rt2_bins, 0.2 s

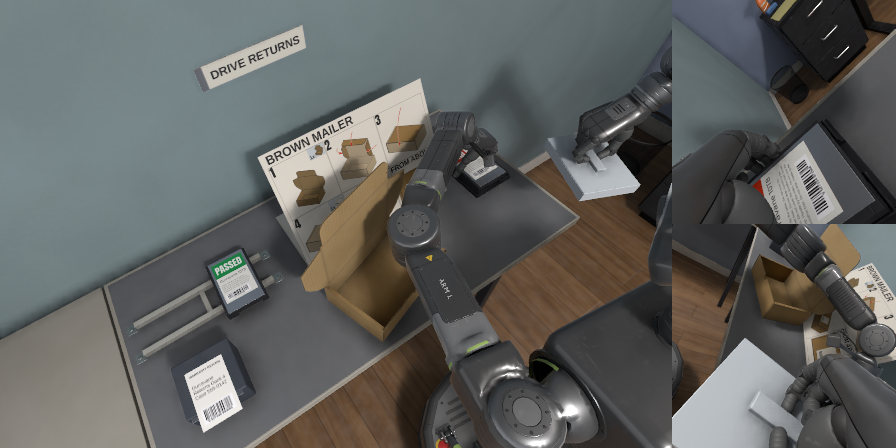R 397 -252 1003, 0 -1 -100, 22 97 -1, 7, tips 18 30 108, 19 59 109, 6 45 63, -10 43 56, -22 42 51. L 607 -153 844, 12 -2 -99, -10 99 -3, 96, tips 16 12 123, 21 -100 125, 5 -100 125, -12 -100 122, -28 -93 108. Base. Camera 74 426 1644, 54 -17 -82, -41 -91 -8

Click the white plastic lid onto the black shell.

0 128 128 128 128 128 128 255 128 126 130 128 130 130 128 128 128 128 128 128 128 128 128 128 128 124 128 128 128 36 128 139 130 129 120 129 128 123 129 127 126 128 128 128 128 128 128 128
